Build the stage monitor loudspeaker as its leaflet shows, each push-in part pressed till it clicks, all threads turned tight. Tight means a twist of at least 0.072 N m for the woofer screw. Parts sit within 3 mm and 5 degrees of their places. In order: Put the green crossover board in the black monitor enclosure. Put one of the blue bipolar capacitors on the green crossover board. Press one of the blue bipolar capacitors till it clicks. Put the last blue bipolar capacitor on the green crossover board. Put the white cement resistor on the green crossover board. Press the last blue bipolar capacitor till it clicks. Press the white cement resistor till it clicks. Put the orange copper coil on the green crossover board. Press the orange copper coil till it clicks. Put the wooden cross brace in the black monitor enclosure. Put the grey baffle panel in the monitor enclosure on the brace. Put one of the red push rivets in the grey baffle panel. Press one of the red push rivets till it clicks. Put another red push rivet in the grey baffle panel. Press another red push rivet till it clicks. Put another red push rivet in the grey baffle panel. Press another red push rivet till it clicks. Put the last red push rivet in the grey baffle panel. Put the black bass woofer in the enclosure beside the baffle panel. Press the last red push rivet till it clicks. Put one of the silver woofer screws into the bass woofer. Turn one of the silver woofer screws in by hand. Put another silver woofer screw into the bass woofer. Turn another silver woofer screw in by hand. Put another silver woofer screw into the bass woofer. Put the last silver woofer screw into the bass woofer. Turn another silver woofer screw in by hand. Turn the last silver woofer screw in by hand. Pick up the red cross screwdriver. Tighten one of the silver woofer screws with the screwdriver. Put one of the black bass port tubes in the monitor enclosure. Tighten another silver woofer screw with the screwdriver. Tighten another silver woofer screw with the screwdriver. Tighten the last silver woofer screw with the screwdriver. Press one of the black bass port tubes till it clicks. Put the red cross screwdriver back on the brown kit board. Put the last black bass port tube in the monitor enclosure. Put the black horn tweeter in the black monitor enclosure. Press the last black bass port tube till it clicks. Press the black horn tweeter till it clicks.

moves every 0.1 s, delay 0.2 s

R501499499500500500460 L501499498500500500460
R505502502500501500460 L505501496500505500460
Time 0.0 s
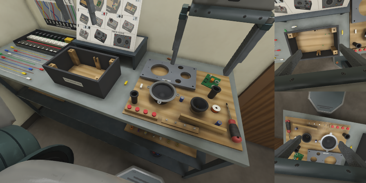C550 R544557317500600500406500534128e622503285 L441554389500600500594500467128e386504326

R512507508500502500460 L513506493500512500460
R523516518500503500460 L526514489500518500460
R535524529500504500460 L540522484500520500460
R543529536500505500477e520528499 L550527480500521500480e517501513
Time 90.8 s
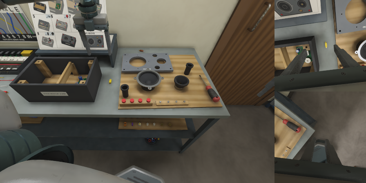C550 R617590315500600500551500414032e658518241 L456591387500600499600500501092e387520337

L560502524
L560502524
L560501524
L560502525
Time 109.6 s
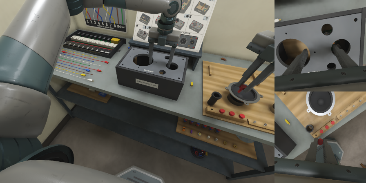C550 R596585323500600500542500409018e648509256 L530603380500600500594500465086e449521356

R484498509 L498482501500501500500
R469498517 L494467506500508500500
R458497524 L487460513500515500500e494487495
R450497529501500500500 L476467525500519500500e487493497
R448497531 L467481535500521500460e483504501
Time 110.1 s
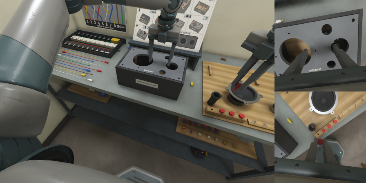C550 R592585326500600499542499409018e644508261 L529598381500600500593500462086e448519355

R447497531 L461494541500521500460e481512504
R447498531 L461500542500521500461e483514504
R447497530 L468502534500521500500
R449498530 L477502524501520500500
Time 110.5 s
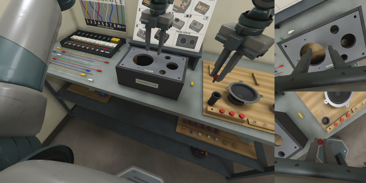C550 R575584337500600500542500409018e632504276 L520590391500600500581500441046e443518355

R452504528 L488500513501514500500
R457511524
R472517516 L499499500
R487519507e487509514
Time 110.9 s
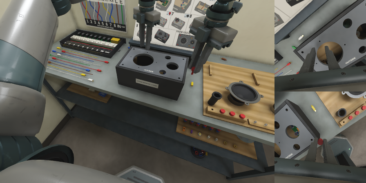C550 R557583347500600499542499409018e617503289 L511590401500600499565499424032e438521355

R497514501
hold
R501501498
hold
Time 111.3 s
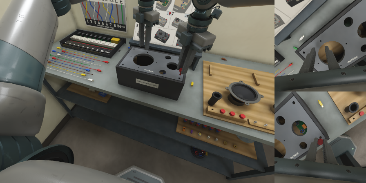C550 R549590352500600500542500409018e611506295 L510591402500600500563500423032e438521355

hold
hold
hold
L501499498
L502499498
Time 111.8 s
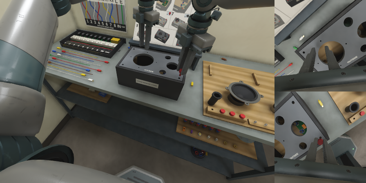C550 R549590352500600500542500409018e611506295 L510591402500600500564500423032e438521355

hold
hold
hold
R500504499
R501508499
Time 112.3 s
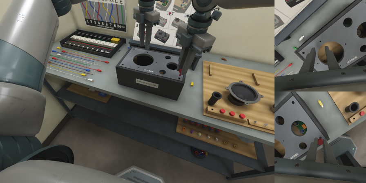C550 R549590352500600500542500409018e611506295 L511591402500600500564500423032e439521355

R501511499
R501509499
R501508499
R500506498
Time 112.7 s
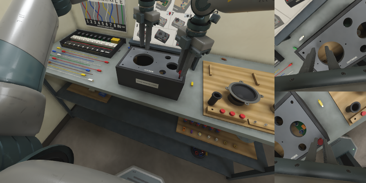C550 R549593352500600500542500409018e611507295 L511591402500600500564500423032e439521355

R500504499
R500501499
hold
hold
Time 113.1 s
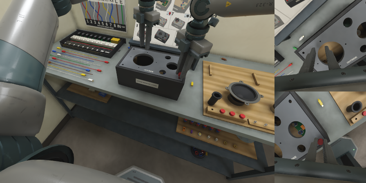C550 R550596352500600500542500409018e611508296 L511591402500600500564500423032e439521355

R500503499
R500507499
R500510498
R500510499
hold
R500503499500500500510
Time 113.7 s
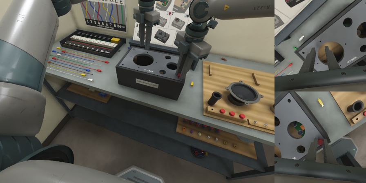C550 R549598352500600500542500409018e611510297 L511591402500600500564500423032e439521355

R501500499500500500509
hold
hold
hold
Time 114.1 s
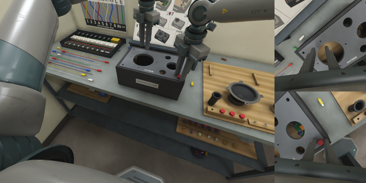C550 R549599352500600500542500409027e611510297 L511591402500600500564500423032e439521356

R500495498
R500492498
R500489499
R500489499
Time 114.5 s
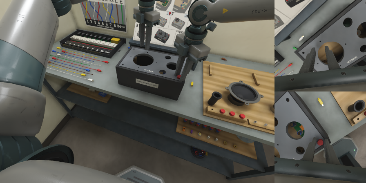C550 R549599352500600500542500409027e612510297 L511591402500600500564500423032e439521355

R500491499
hold
hold
hold
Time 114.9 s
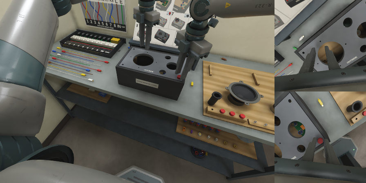C550 R549596352500600500542500409027e611509296 L511591402500600500564500423032e439521355

R500499499500500500480
hold
hold
hold
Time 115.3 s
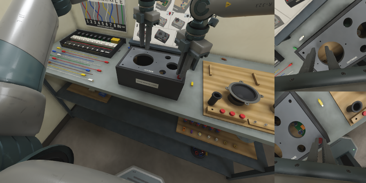C550 R549596352500600500542500409003e611509296 L511591402500600500564500423032e439521355

R501501499
R501504499
R500507499
R500508499
R500509499
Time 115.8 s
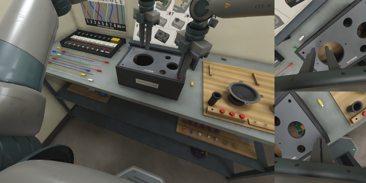C550 R550596352500600500542500409003e611509296 L511591402500600500564500423032e439521355

R500513499 L500499499
R500515499
R500517499
R500518499
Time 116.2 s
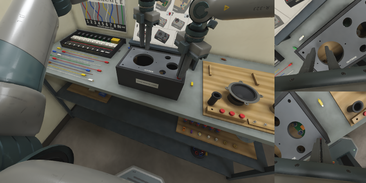C550 R550597352500600501542500409003e612510297 L511590402500600500564500423032e439522356

hold
hold
R500508499
R501495498
R505475495500502500500
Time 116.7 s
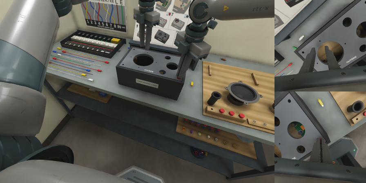C550 R550597353500600501542501409003e612510298 L511591402500600500563500423032e439522357

R512458491500503500500
R527464480501505500500
R541489470500506500528
R551514466500507500500e544505468
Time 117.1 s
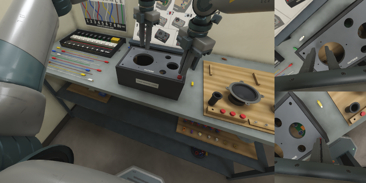C550 R551591351500600500541500409003e613506293 L511591402500600499564499423032e439521355

R554526466500507500500e544511467
R553530466500507500500e542514467
R552531466499507500500
R552530466499507500500
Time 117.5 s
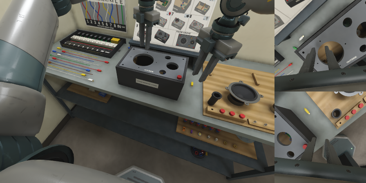C550 R567591341500600501534501406031e627506283 L511590402500600500563500423032e438521356

R551531466499507500500
R550534467500507500500
R545536470500507499500
R530536479500506499500e519520481
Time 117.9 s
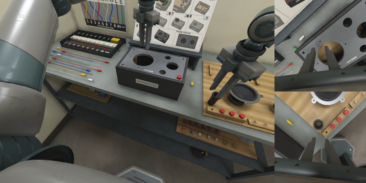C550 R586602330500600500525500403031e642512269 L511590402500600500564500423032e438521356

R515531489500504499500
R503520497
R500509499
R499501499500501500500
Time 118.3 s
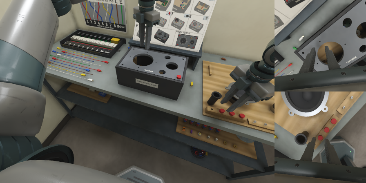C550 R597615322500600500518500402031e650519261 L511590402500600500564500423032e438521356

hold
hold
R499499500
hold
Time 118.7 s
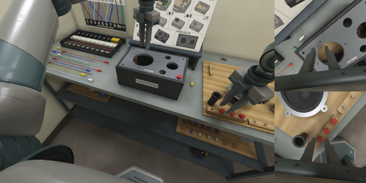C550 R598617322500600500517500401031e650521261 L511590402500600500564500423032e438521356

R499500501
R499499501
hold
R499499500
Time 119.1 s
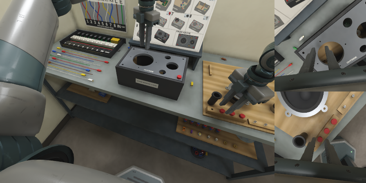C550 R598617322500600500517500401031e650521261 L511590402500600500564500423032e438521356

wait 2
R499505499
R499511499
R499517499
R500517499
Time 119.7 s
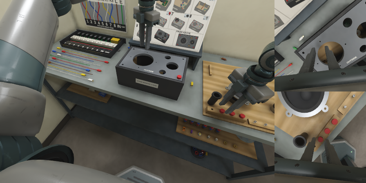C550 R598618322500600500517500401031e650521261 L511590402500600500564500423032e438521356

R499511499
R499504499
R499500499
hold
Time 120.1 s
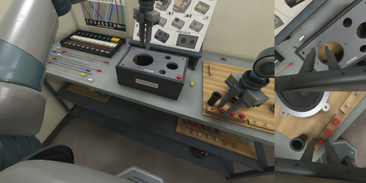C550 R598623322500600500517500401031e650524263 L511590402500600500564500423032e438521356

hold
hold
hold
R500499498
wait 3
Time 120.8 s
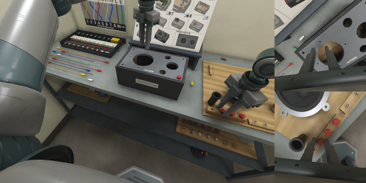C550 R598624322500600500517500401031e650524263 L511590402500600500564500423032e438521356

R499499499500500500468
hold
hold
hold
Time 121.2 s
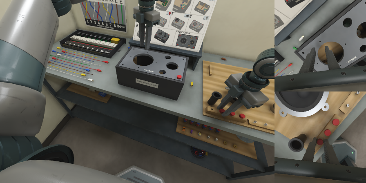C550 R598624322500600500517500401018e650524263 L511590402500600500564500423032e438521356

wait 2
R499490499 L490499495
R499479500 L481499490
R497462503e495480497 L473499487
R494451509 L472498487
R487452522 L480499491
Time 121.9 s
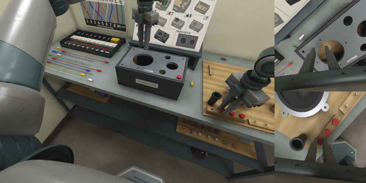C550 R598621322500600500517500401018e650523262 L508590400500600500564500423032e435521355

R481460536
R475470547
R473476552
R472480552
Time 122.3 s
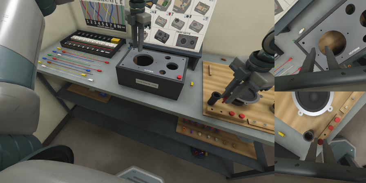C550 R594606329500600500517500401018e646515265 L501591397500600500563500423032e427521354

R471479553
R471480552
R471480553
R472481553e453500540
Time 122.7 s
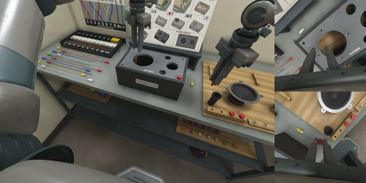C550 R585598347500600499517499401018e633512280 L501591397500600500564500423032e427521354

R472480553
R472480552
R472481552
R473486551
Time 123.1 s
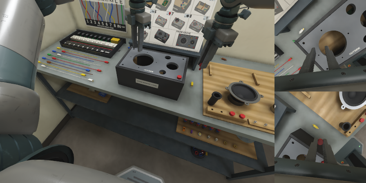C550 R575591366500600499517499401018e617511293 L501591397500600500564500423032e427521354

R476493547
R484506532
R493515515
R499515503
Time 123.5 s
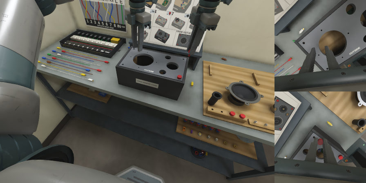C550 R565586384499600499517499401018e598515306 L501590397500600500564500423032e427521354

hold
hold
hold
hold
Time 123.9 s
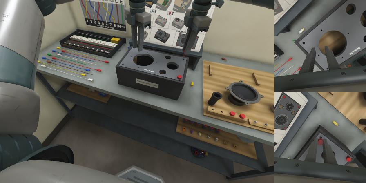C550 R563590389500600500517500401018e594519309 L501590397500600500564500423032e427521354

hold
R501499498
R502499497
hold
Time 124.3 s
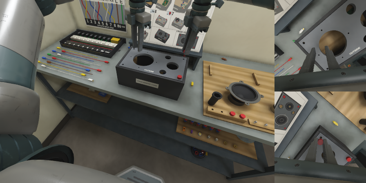C550 R563590389500600500517500401018e594519309 L501590397500600500564500423032e427521354

hold
hold
hold
R501504498
R502509498
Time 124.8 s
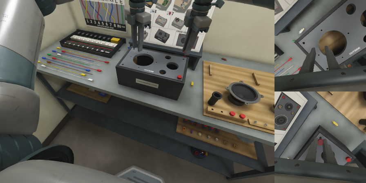C550 R563590388500600500517500401018e595519309 L501590397500600500564500423032e427521354

R502511498
R502509498
R501507498
R500506498
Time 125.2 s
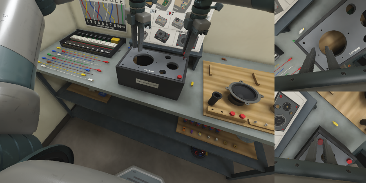C550 R563593388500600500517500401018e595520309 L501590397500600500564500423032e427521354

hold
hold
hold
hold
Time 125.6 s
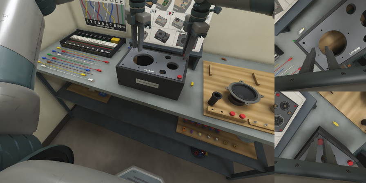C550 R563595388500600500517500401018e596521309 L501590397500600500564500423032e427521354

R501503498
R501507498
R501510498
R501510498
R501507498
R501504498500500499510
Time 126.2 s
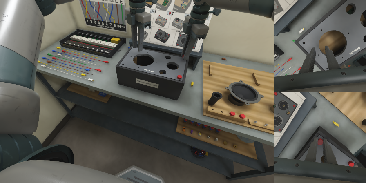C550 R563597388500600500517500401018e596522309 L501590397500600500564500423032e427521354

R502500499500500499509
R501500499
hold
hold
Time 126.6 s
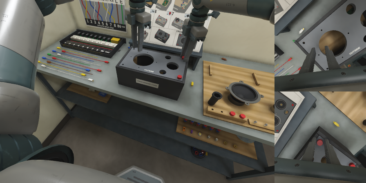C550 R563600388500600500517500401027e596523309 L501590397500600500564500423032e427521354

R500495498
R501491498
R501488498
R501488498
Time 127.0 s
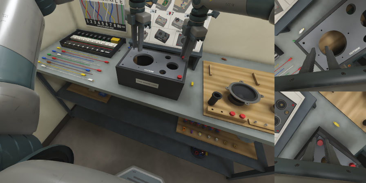C550 R563599388501600500517500401027e596523309 L501590397500600500564500423032e427521354

hold
R500495499
hold
hold
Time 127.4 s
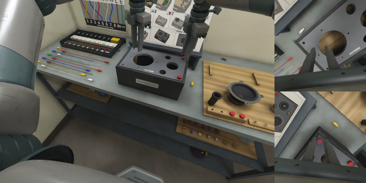C550 R563596388501600500517500401027e596521309 L501590397500600500564500423032e427521354

hold
R500499498500500501479
hold
hold
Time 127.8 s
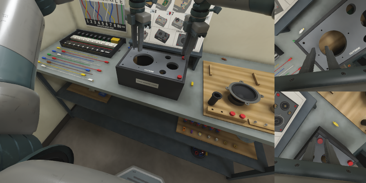C550 R563595388501600500517500401027e596521309 L501590397500600500564500423032e427521354

hold
R501501499
R501504499
R501507498
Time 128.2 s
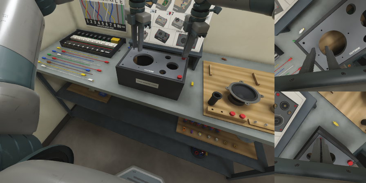C550 R563595388500600500517500401002e596521309 L501590397500600500564500423032e427521354

R500509498
R501510498
R501513498
R501515498
